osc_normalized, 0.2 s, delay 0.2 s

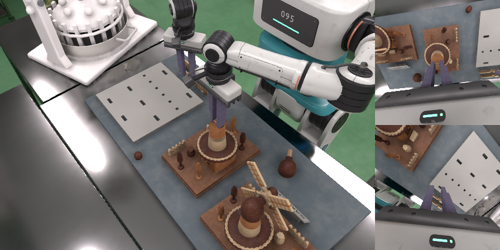R 380 -199 181, -1 1 -100, 48 -88 -1, 23. L 469 56 229, 0 0 -100, -2 -100 0, 16. Base. Camera 910 545 997, -36 -53 -77, -78 62 -6

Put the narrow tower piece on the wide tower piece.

[0.000, 0.000, 0.000, 0.000, 0.000, 0.000, 0.64, -0.003, 0.000, -0.031, 0.000, 0.000, 0.000, 0.81, 0.000, 0.000, 0.000]
